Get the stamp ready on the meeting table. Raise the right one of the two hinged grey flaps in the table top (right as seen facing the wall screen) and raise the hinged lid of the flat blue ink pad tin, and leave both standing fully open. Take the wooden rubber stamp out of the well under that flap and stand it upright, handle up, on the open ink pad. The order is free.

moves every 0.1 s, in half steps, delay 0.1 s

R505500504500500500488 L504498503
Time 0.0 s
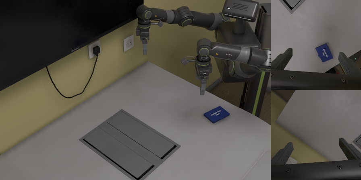C539 R509784693500600500503500400110e567756731 L574782603500600500496500600110e646740597

R504508498498502501500e498506496
R497520486495504503500e491524496
R494536464489506504500e470570500
R490560444479510507500e455606497
R495570432472514506500
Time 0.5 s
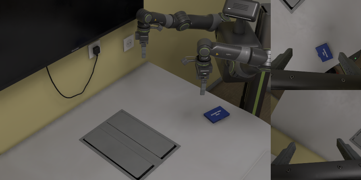C539 R508790687497600494500494400098e563763731 L574781603500600500497500600110e646740597

R504566429468518504500 L501498502
R511548441471514502500
R511526466480508502500
R508510486491504500500
hold
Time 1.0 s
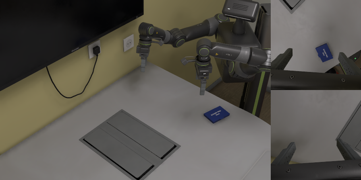C539 R508804672493596472488471405098e558790730 L574781603500600500496500600110e646740597

hold
R502498504498500501500
hold
hold
R504492503e502486499 L504494503e497494499
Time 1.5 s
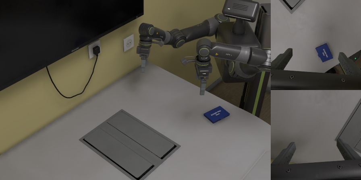C539 R508804672493595471488470405098e558791730 L574781603500600500496500600110e646740597

R504484503e502480499 L504486503e497486499
R504476503e502472499 L504478503e496478500
R502470504e502466499 L503470501e496470500
R502464504e502458499 L503462501e496462500
R504456503e502452499 L502454504e496456505
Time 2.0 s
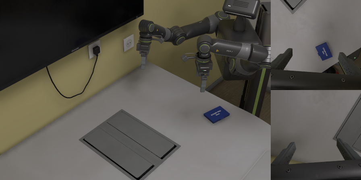C539 R508798671493595471488470405098e558786730 L574776602500600500496500600110e646735597

R504450503e502444499 L502448504e496450509
R505452504e502446499 L504452503e496452505
R505454504500500500500e502450499 L504456503e496456500
R504456503e502450499 L503456501e496456502
R503460501e502454499 L503458501e496460500
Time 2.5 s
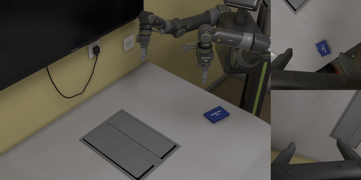C539 R508786672493596471488471405098e558773730 L574763603500600500497500600110e646723598

R504460503e502456499 L502460504e496460500
R504460503e502456499 L502462504e496460500
R504458503e502454499 L504460503e496460502
R504460503e502456499 L503458501e496460502
R504460503e502458499 L504460503e496460500
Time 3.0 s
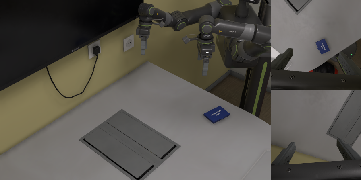C539 R508774671493595471488470405098e558762730 L574752602500600500497500600110e646712598

R504462503e502458499 L502462504e495460498
R504458503e502454499 L502458504e496458500
R503458505e502454499 L504458503e496458500
R503458505e502454499 L504456503e496458502
R504460503e502456499 L503458501e496460500
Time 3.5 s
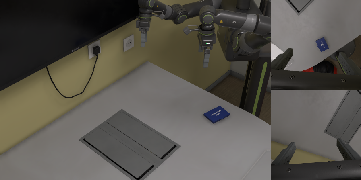C539 R508763672493595471488470405098e558751730 L574741603500600500496500600110e646701598

R504458503e502454499 L503458501e496458500
R504458503e502452499 L504458503e496458500
R505456504e502452499 L504458503e495456503
R505460504e502456499 L504460503e496460500
R504462503e502456499 L502462504e496460500
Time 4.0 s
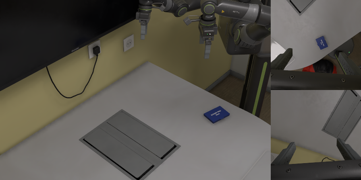C539 R508752672493595471488470405098e558740730 L574729602500600500496500600110e646689598

R504460503e502454499 L502458504e495458503
R504460503e502454499 L504460503e496458500
R505458504e502454499 L504458503e496458500
R505458504e502454499 L504458503e496458500
R505456504e502452499 L504456503e495456503
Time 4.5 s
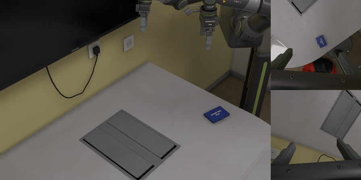C539 R508741671493595471488470405098e558729730 L574718602500600500496500600110e646678598

R504460503e502452499 L504458503e496458500
R502464504e501458497 L504464503e495462496
R505474504e501470497 L504474503e495470491
R505482504 L504482503e495480496
hold
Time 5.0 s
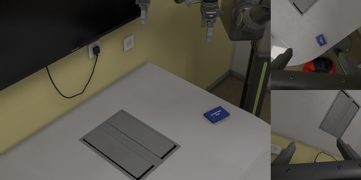C539 R508732671493595471488470405098e558719730 L574709603500600500497500600110e646668597

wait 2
L504496503
hold
L504498503500500500480
R503504501500502500500 L498506501500504500500
R500514500502504499500 L493520499503508501500
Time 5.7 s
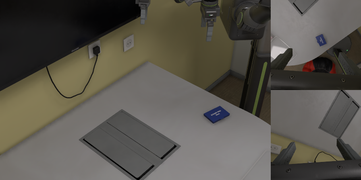C539 R508732672493595471488470405098e557718730 L574709603500600500497500600110e646667597

R495536496504510498500 L483548498509516500500
R491556487501518497500 L470578496513526499500
R485574476496528493500 L467602493516534500500
R482586471490536490500 L470616496518538504500
R487592473486538487500 L480622497519536506500
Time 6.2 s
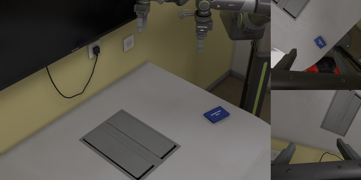C539 R505744668492596472473471408098e559722728 L567726601502600510516490598090e640674591

R495596478484534484500 L491622500520534507500
R500596484483530482500 L503624501521532509500
R507596487483526482500 L511624503519530510500
R515598490485522481500 L521622505518528513500
R518598495487520480500 L531620506516526516500e504552477
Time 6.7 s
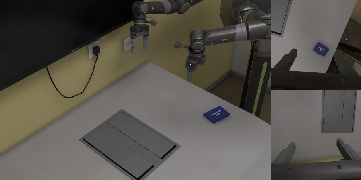C539 R503771661498592461442467426098e560736728 L564762600501596529548474584090e635690582

R520598498487522480500 L542618506514524517500e513554479
R522596502485522481500 L553614505514522517500e539586472
R520594507485522481500 L558606507512518518500e545582478
R518590513483524482500 L567600509509516520500e546562488
R516590521481524483500 L576594510507516521500e551552493
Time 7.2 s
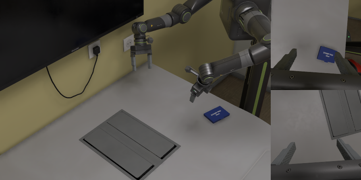C539 R506799659506586449422472444098e563752731 L574795602494590543569472567090e641708576

R516588525481524483500 L583590509504514523500
R515576524484522484500 L589586508501512522500
R513558520489518488500 L597578506495510521500
R512536514493512492500 L599568505493508520500
R509516509495506496500 L596556504492508518500
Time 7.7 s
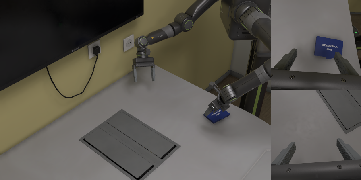C539 R509822664506576435408479466098e569769738 L597822604481586547581487557090e658721576

R506504506 L578540505492506514500
L552522503491502509500
L528510501
L512502500498502501500
L503498501
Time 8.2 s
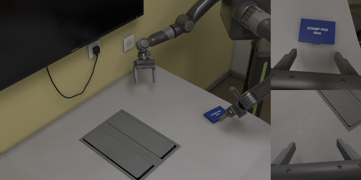C539 R510824665506575434407480469098e570771739 L614832605472586542584500554090e673725580

hold
hold
hold
hold
R506496503 L504496503
R507494505 L504494503
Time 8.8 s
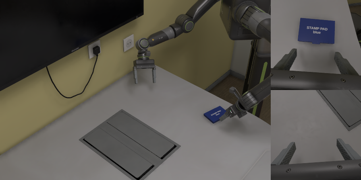C539 R510824665506575434407480469098e570771739 L615832605473587542584500554090e673725580

hold
hold
hold
L499508507500500500460
R504498503 L495520512500500500460
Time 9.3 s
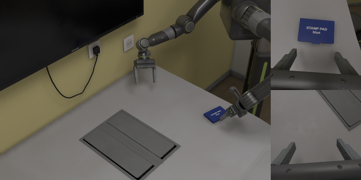C539 R511824666506575434407480469098e570772739 L615832605473587542584500554090e672724580

L491536516500500500460
L488550520
L490544519498498501470
L491530516
L493514516499500498500
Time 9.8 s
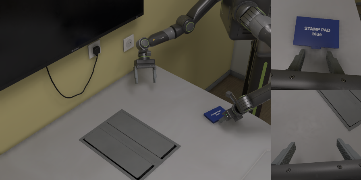C539 R511824665506575434407480469098e571773739 L612843609472586542584501554050e682746587

L493504513500500500460
L497498511500500500460
L499498507500500500466
L500498504
hold
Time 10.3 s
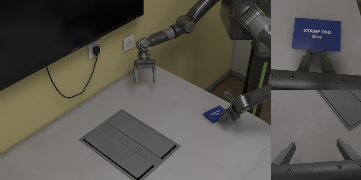C539 R511824666506575434407480469098e570773739 L610844612473587542584500554023e683752589

hold
R505508509495504498500 L490496508500496500500
R505520518491510496500 L476496515500492500500
R506540536486516487500 L454496528500484500500
R505552547480522481500 L435496540500476500500
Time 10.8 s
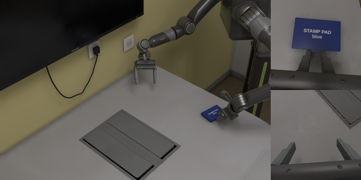C539 R511828668505571430405481475098e572776740 L606844614471587541582500558023e683754590

R507556546480524484500 L418496550500470500500
R506550540484524488500 L409496555501466502500
R506536527492518493500 L405498555501464502500
R503518514498510496500 L406498557500466500500
R501506506 L406498557500466500500
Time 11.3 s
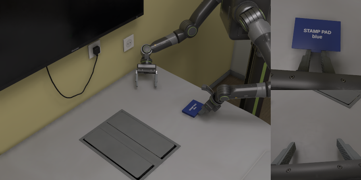C539 R512841678498561421400492496098e577786749 L582844627460587530560500580023e676778601

L405496555499466503500
L406496557499466503500
L407498556500466500500
L409498555500468500500
R504498500 L409496555501468502500
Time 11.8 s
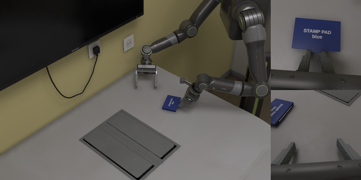C539 R512842678498562421400492497098e578787749 L555844642453587515531500595023e656805628

L407496556501468502500
L408496553498470501500
L417498548498472501500
L431496540499476503500
L452496529499484503500
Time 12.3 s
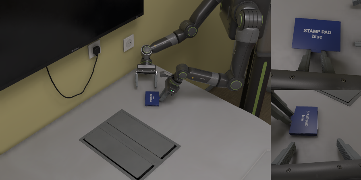C539 R512842678498562421400492497098e578787749 L530844656450587501503500600023e630813654

L473496517500492500500
L490498508500496500500
L499498503
hold
hold
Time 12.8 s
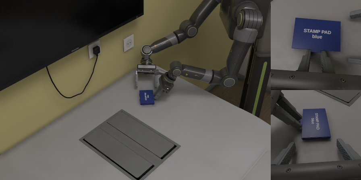C539 R512842678498562421400492497098e578787749 L524844659450587498496500600023e623812660

R502498504 L501498513
R503502505503500501500 L501498527
R502504508504500500500 L501496543
R503504510504500500500 L501498552
R504502507 L501498547
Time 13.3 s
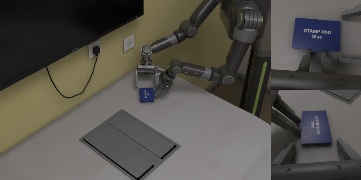C539 R511843679498563423400492496098e578787749 L524844666450587498496500600023e623812666

L500498534
R503498501
L502498504
hold
R504498503500500500460
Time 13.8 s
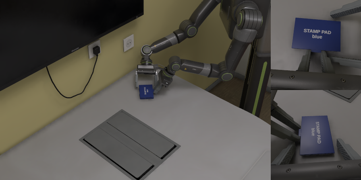C539 R512843679498564423400492496098e578787749 L523844671450587498497500600023e623811674

R504498503500500500460
R504498503500500500460
hold
R504496503500500500460
R503496501500500500460
R504496500500500500490
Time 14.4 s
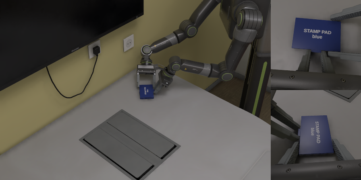C539 R511843679498564423400492497078e578787749 L524844671450587498497500600023e623811674

R504496500500500500490
R505498502500500500490
R505504502
R505512502 L501496502
L499494503
R504512503 L499488503
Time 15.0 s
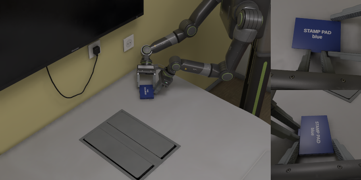C539 R511843679498564423400492496078e577786749 L524844671450587497496501600023e623811674

L496480502
L495468503
L490458503501500506500
L486456503
L478452501501500506500
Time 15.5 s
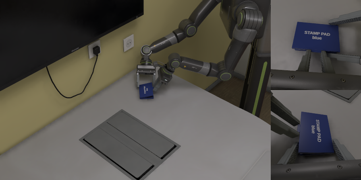C539 R511843679498563423400492497079e576785749 L522838671450587497496501600023e621811674

L471450502500500509500
L464454501500500512500
L460458502500502512500
L457464501500502512500
L457472501500500512500
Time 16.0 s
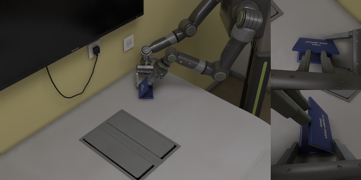C539 R511843679497563423400493497083e576785749 L513827671444583498497501600023e613809672

L466482500501500511500
R513510502501498502522 L473488501500500509500
R512502500 L482492501
R510494501 L491494500500500504500
R507492501 L496496502
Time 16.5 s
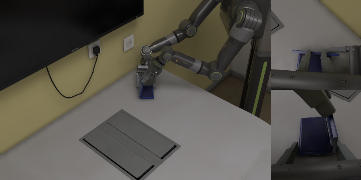C539 R511843679498564423400493497088e577786749 L506824671439579498496500600023e607807670

hold
hold
hold
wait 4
R501496502
hold
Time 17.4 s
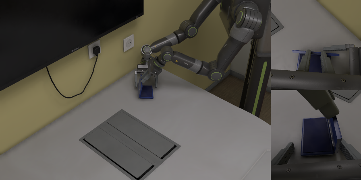C539 R512843679498564423400492497106e578787749 L505823671438579498497500600023e607807670

hold
L503498501
hold
L502498499
L504498491500504500500
R503496501 L509498479500508500500
R503488496501498502500 L528498460500516500500
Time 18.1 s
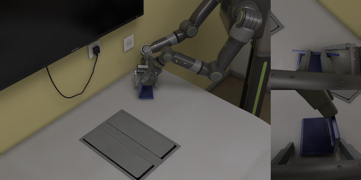C539 R511843679498564423400492497106e578787749 L505823670438579499498500600023e608808668

R499476489 L549496448500524500500
R496458480504496500500 L574496448500528500500
R494442473506494499500 L594496455500530500500
R490434469502500499500 L602498462500530500500
R487438468496506500500 L605498467498530496500
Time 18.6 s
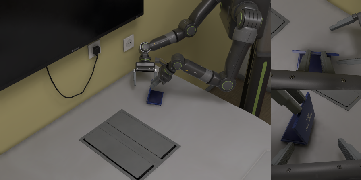C539 R510834675500566425401492493106e575783746 L521823657440579512520500598023e621810647

R489454476494506501500 L603498471494530489500
R494472489 L597498474492530482500
R496486497 L592498477490528478500
L589498476487528477500
L588500474486528478500
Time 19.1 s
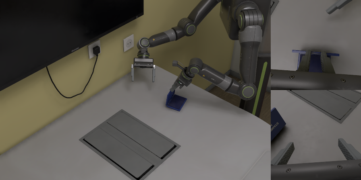C539 R507824669497564423400492497106e574780743 L549823649455586523547500589023e639805625

L590500473486530478500
L590500473484530479500
L588502474482528480500
L588504474480528481500
L589506476480528481500
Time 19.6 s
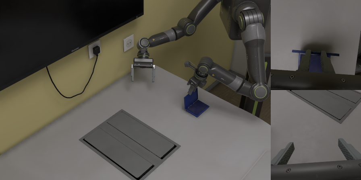C539 R507824669497564423400492497106e574780743 L573823642479596519569500572023e650796611

R504498503 L583508477482526485500
L570508482484522488500
L549506489489514492500
L528504494493508495517
L512500498
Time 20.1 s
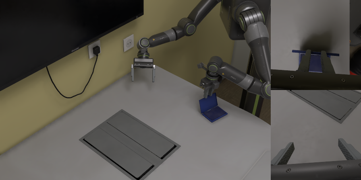C539 R507824669497564423400492497106e574780743 L593826637495600507583500555023e662792609

L505500502
hold
hold
hold
hold
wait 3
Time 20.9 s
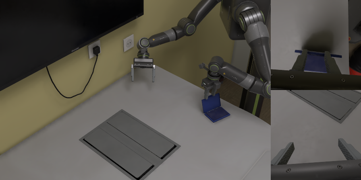C539 R507824669497564423400492497106e574780743 L595826636496600506584500554040e663792609

L501500502
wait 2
L502488499
L501474493500496500540
L487464480502486499540
L470466466504474500540
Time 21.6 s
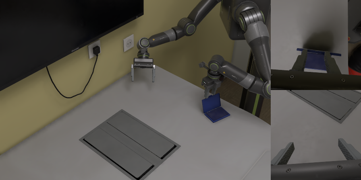C539 R507824669497564423400492497106e574780743 L594822635496600506583500556040e662789605

L450486450506456499540
L431506437508442498540
L423516431510436497540
L421518427510434497534
L418518426510434497500
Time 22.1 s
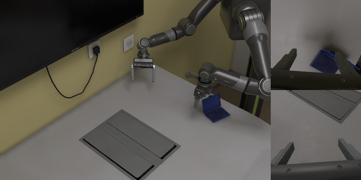C539 R507824669497564423400492497106e574780743 L577822618495599511546492588097e651775590

L418518426510434497500
L418518426510434497500
L418518426508434498500
L418518426507434496500
L418520426510434497500
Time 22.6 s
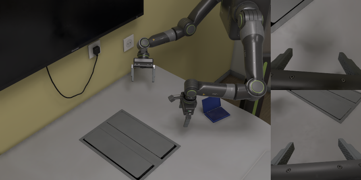C539 R507824669497564423400492497106e574780743 L554827596489598516484482597110e635776590

L419520428508434498500
L423518431507436496500
L437514443505448497500
L455510459504462498500
L475506479502478499500
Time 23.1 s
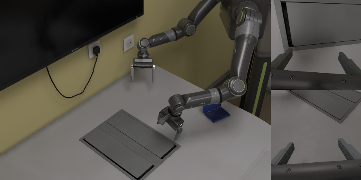C539 R507824669497564423400492497106e574780743 L534832577483597517434476571110e613776594

L490502494500492500500
hold
L504498503498500501500
L504498503
hold
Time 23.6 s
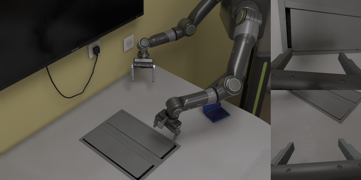C539 R507824669497564423400492497106e574780743 L531833575482597516429476566110e609775596

hold
hold
L504496503
L504494503
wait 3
L504520503
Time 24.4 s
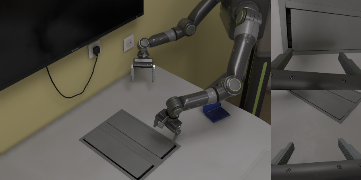C539 R507824669497564423400492497106e574780743 L531833575482597516429476566110e609775595

L504542503
L505538502
L504524500
L509512495
L512506493
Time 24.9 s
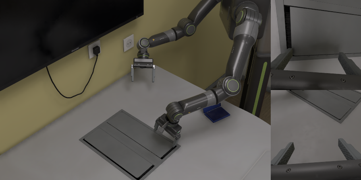C539 R507824669497564423400492497106e574780743 L532841575482597516429476566110e607777598

L516502491499500498500
L514504492496500497500
L505510497494500494500
L498516505491500491500
R503498501 L493516508495500496500
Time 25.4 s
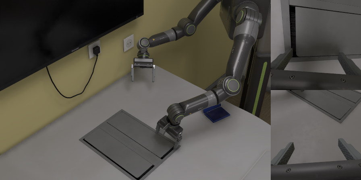C539 R507824669497564423400492497106e574780743 L534842573485598514429479567109e607778598

L492514511504500503500
L492504514510500510500
L490492515514502517500
L488480516511502528500
L489468513506502536500
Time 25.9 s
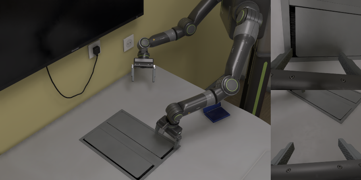C539 R507824669497564423400492497106e574780743 L533842573484598515428478566110e607778598

R505496504 L499458503497502536500
R507494501 L504454498492502536500
L502458495487502535500
L492462490481502531500
L485466490476502527500
